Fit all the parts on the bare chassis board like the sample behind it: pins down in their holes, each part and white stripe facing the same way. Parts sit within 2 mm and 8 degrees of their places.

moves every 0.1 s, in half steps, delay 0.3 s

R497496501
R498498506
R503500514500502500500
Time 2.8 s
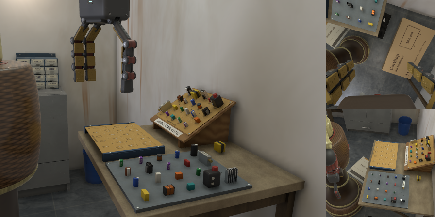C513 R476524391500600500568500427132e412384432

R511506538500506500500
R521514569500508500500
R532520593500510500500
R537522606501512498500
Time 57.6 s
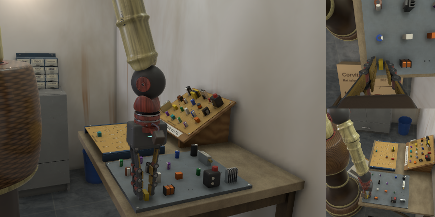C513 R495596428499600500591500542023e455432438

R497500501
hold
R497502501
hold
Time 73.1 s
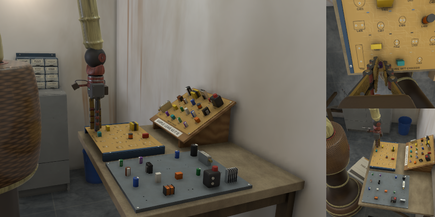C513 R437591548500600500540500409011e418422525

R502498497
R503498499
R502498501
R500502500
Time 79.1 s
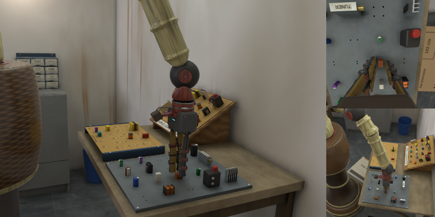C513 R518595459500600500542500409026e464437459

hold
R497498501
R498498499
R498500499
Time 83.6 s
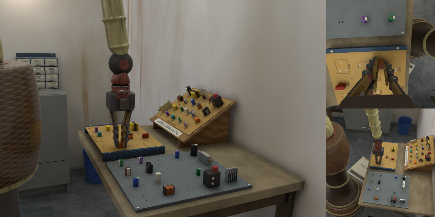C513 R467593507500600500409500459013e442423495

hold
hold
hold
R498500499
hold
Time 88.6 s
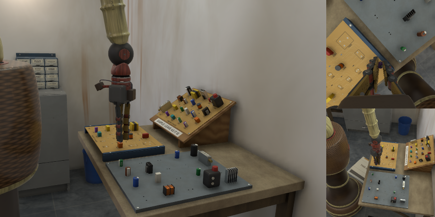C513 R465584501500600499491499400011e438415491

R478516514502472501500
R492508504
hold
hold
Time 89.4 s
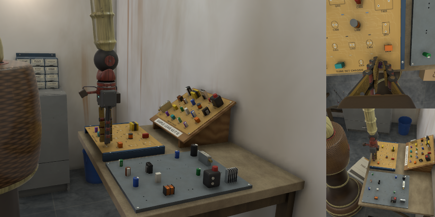C513 R455590508500600500539500408011e437419498

R499502497
R498504499
hold
R497500498
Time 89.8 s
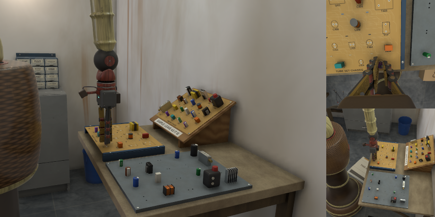C513 R455591508500600500540500408011e437420498

hold
R499498494
R501498496
R501498498
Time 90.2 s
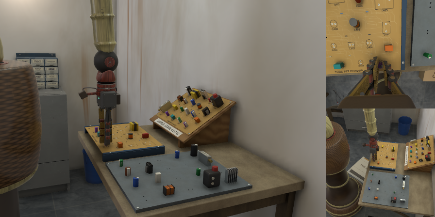C513 R455591508500600500540500408011e437420498

R502500501
R499502502
R497506498
R497506498
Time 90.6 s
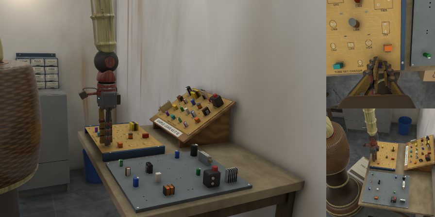C513 R455592508500600500540500408011e438420498

hold
hold
R498500499500498500512
hold
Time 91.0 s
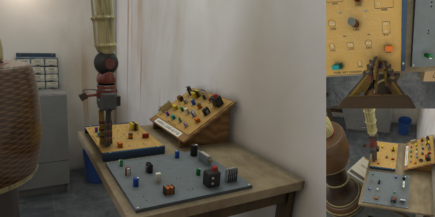C513 R455593508500600500540500408011e438421498

hold
hold
hold
hold
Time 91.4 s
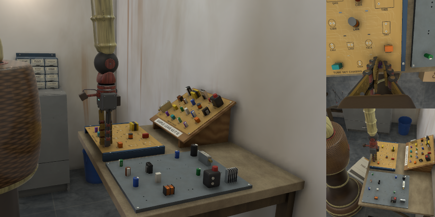C513 R455593508500600500540500408015e438422499

R498494499
R498488499
R498480499
R499470497
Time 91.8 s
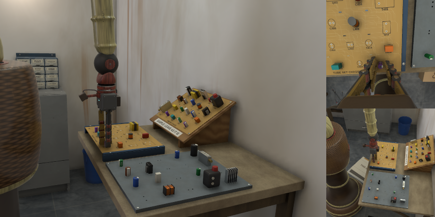C513 R455593508500600500540500408023e438422498

R503464492
R514472476
R523486455
R536496431
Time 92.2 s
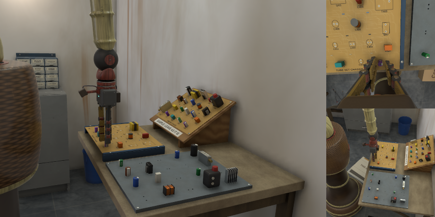C513 R455587508500600500540500409023e436417497

R547498414500498500500
R551504404
R549508408
R539514427498498499500
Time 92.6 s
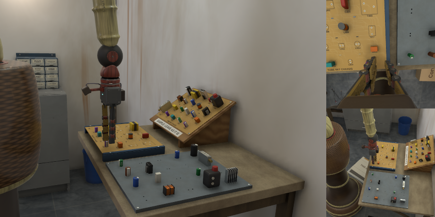C513 R463586494500600500541500409023e440416486

R527516448
R513512473
R503506492
hold
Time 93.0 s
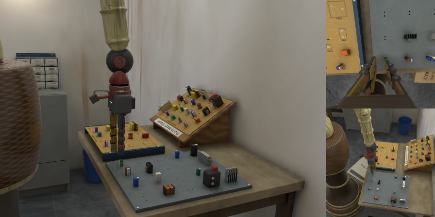C513 R472589478499600501542501409023e447419474

R497498501
hold
hold
R498506499
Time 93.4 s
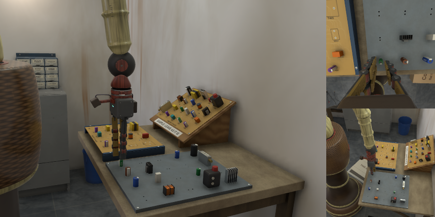C513 R472591477500600500542500409023e447420473

R498514499
R497522501
R497522501500500500477
R496516499
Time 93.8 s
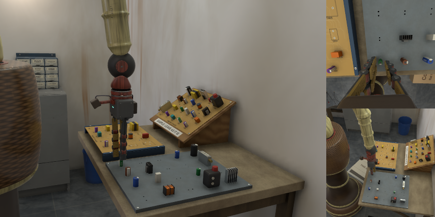C513 R472592477500600500542500409023e448422473

R498508499
R498502499
R497500501
R497500501
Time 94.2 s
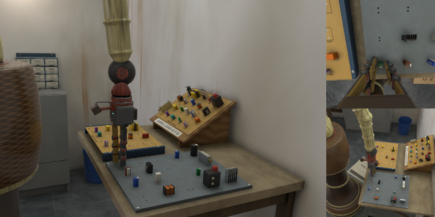C513 R472597477500600500542500409022e451426473

R497500501
hold
R497502501
hold
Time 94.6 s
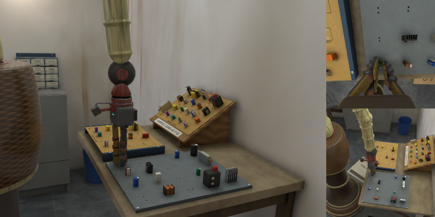C513 R472597477500600500542500409011e451426473

hold
R496490499
R494476501
R494448508
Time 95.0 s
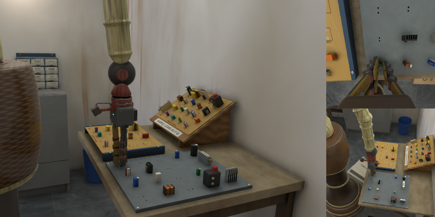C513 R473597477500600500542500409010e451426473

R487426523
R470426552
R452444583500502500500
R443470608
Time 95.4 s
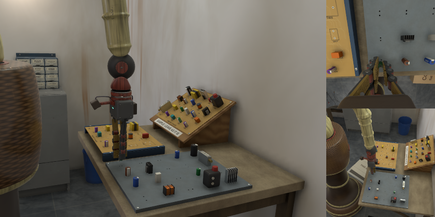C513 R472588479500600500542500409010e445418474

R439492618
R436512618
R438524612503502502500
R446536592
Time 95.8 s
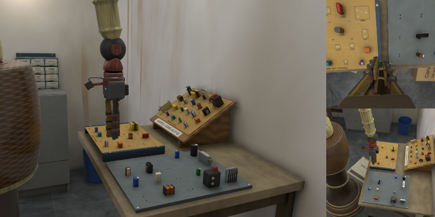C513 R461580500501600499541498409010e435411490

R461540566
R477530535
R491516511502502501500
R497506501
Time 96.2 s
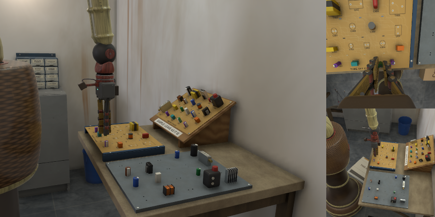C513 R450588520500600499540499409010e431417506

hold
hold
hold
hold
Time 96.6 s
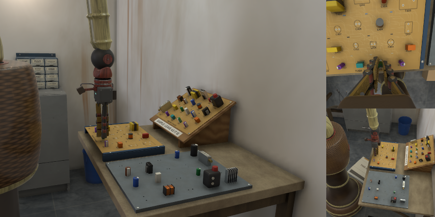C513 R449590522500600500540500408010e431420508

hold
R501498496
hold
hold
hold
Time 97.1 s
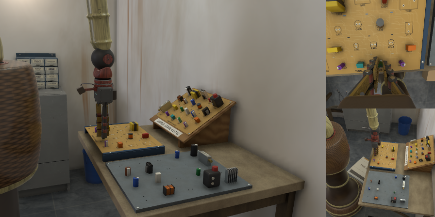C513 R449590522500600500540500408010e431420508

hold
R499500497
R499502497
R498504499
hold
R498498496
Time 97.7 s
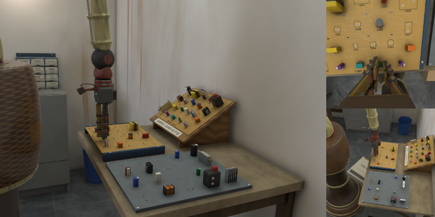C513 R449591522500600500540500408010e431420508

R499498494
R501498496
R502498497
R503498499
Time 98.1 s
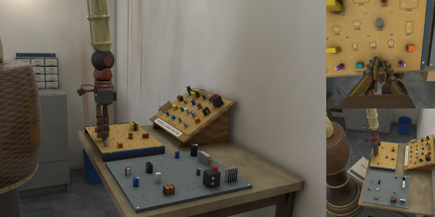C513 R449591522500600500540500408010e432421508

R502500501
R498504499
R499506497
R499504497
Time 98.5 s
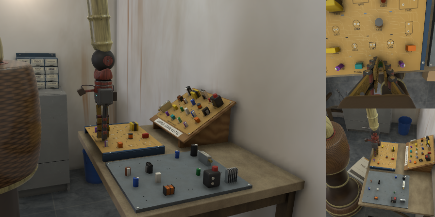C513 R450591522500600500540500408010e432421508

hold
hold
R499498497
hold
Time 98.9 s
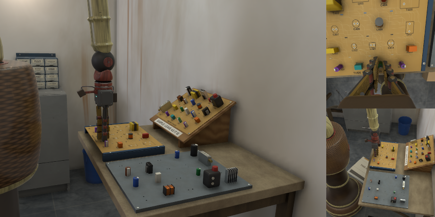C513 R450593522500600500540500408010e432422508

hold
hold
hold
hold
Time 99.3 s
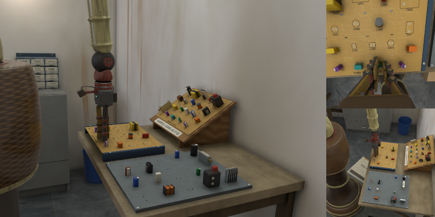C513 R450593522500600500540500408010e432422508

hold
hold
R499496497500500500512
hold
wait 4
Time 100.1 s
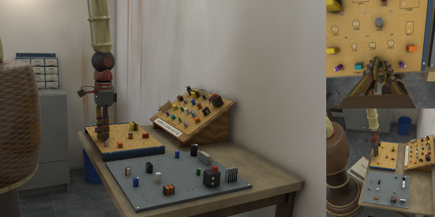C513 R450592522500600500540500408013e432422508

hold
R498494499
R498490499
R499476497
R501462496500500500505
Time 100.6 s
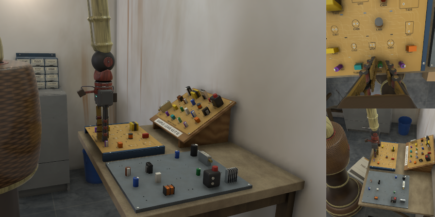C513 R450592522500600500540500408022e432421508

R509458479
R520464456
R536478428500498500500
R550490403
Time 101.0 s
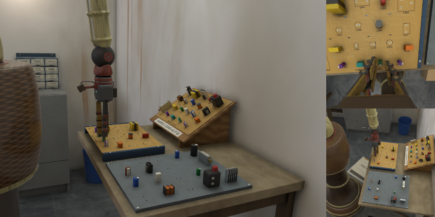C513 R450586521500600500540500408023e430416505

R555496388
R557498384
R556500386498498499500
R556502386
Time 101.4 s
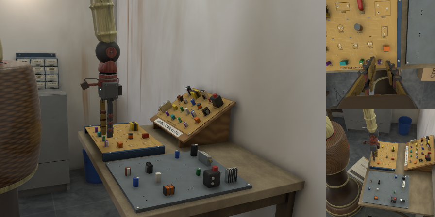C513 R460583502500600500541500409028e436413491

R555508385
R554516387
R547520404498498499500
R534522427
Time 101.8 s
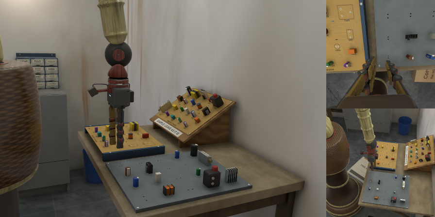C513 R472584477500600501541501409028e444415472

R519516457
R506508484
R499502497
hold
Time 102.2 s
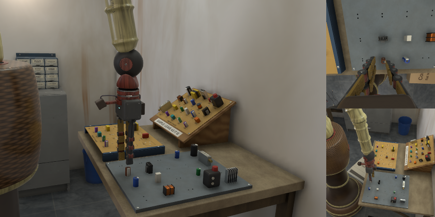C513 R480589461499600501542501409028e450420460

hold
R498506499
R498516499
R497526501
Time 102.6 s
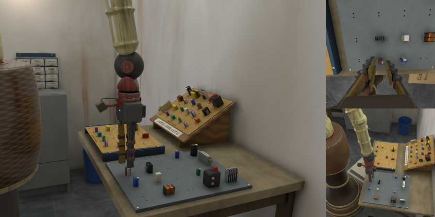C513 R480590461500600500542500409028e450421460

R497526501500500500481
R497520501
R497510501
R496504499
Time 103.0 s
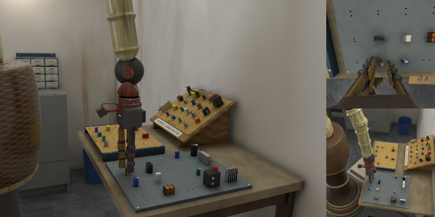C513 R480595461500600500542500409028e453425460

hold
hold
R497498501
R499500502
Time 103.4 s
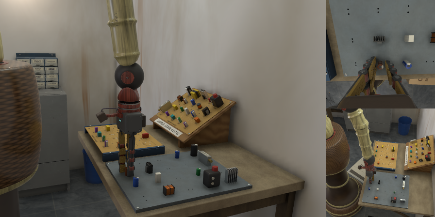C513 R480597461500600500542500409019e453427460

hold
R497500501
hold
hold
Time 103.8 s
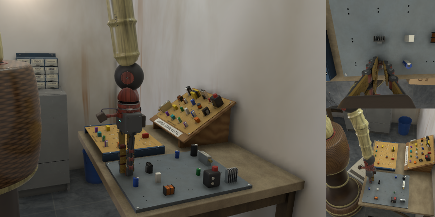C513 R480597461500600500542500409014e454427460

R497494501
R497486501
R494470508
R493456522
R486450553
R480452585
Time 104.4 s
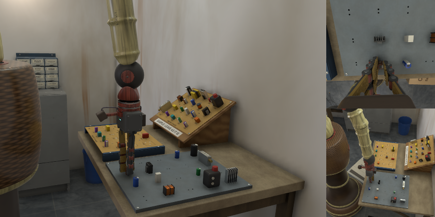C513 R480594461500600500542500409014e452425461

R477462607500502500500
R476474616
R474486619
R472494618
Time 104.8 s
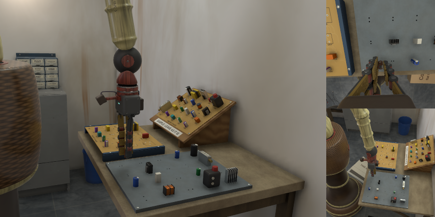C513 R477585478500600499542499409014e446417473

R472498618
R472498618503502499500
R473498621
R473498621
